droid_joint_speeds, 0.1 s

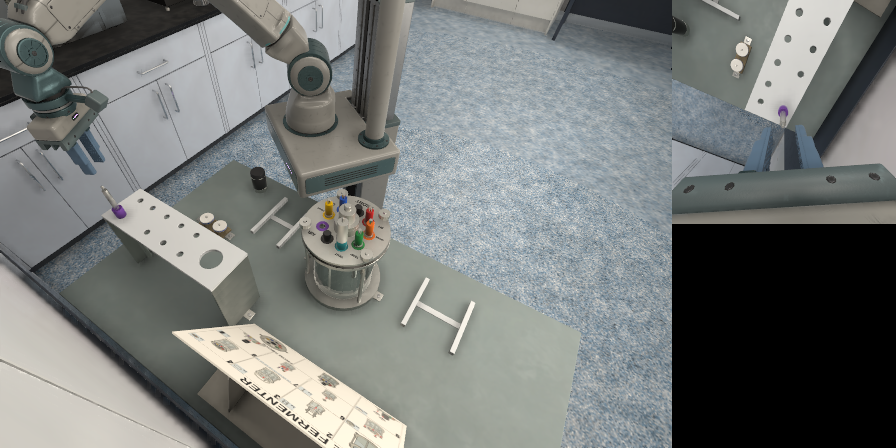R joints 16 40 54 86 -33 71 -113, 581 179 372, 0 0 -100, 41 91 0, 27. Torso joints 590. Base. Camera 343 852 840, -26 -58 -77, -93 38 3

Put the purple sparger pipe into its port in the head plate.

[-0.03, 0.24, -0.18, 0.15, -0.18, -0.36, 0.04, 0.75, 0.001, 0.000, 0.000, 0.00]
